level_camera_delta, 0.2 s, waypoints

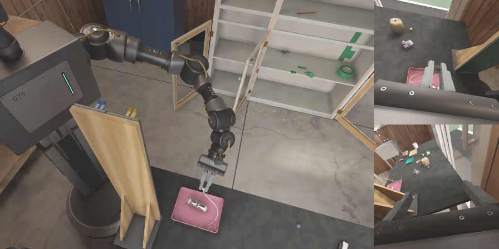R -455 897 43, 87 36 -33, -39 11 -92, 110. L 90 897 352, -33 61 -72, -91 0 41, 13. Base. Camera 1171, 2 81 59, 100 -3 0

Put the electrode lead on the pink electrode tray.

R500500500 L476535490502500499496 B500500500
